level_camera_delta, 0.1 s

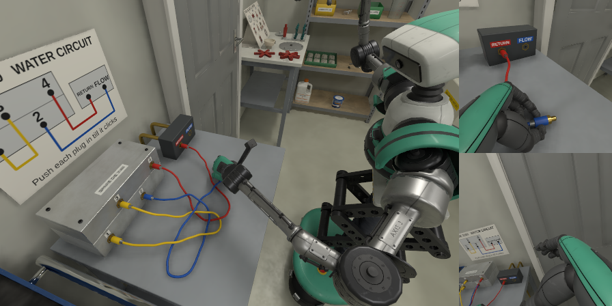R 288 132 930, -55 52 -65, -82 -18 55, 96, tips 15 -12 123, 21 106 124, 4 106 125, -13 107 122, -28 104 102. L 9 590 556, 37 77 53, 82 1 -58, 4, tips 16 -33 123, 16 -60 124, 7 -44 64, -10 -41 57, -21 -40 52. Base. Camera 603, -1 68 73, 100 1 0

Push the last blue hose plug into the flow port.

L500496500500500500496t500496499i500504499m500499499r499499499l500499499 B500500500
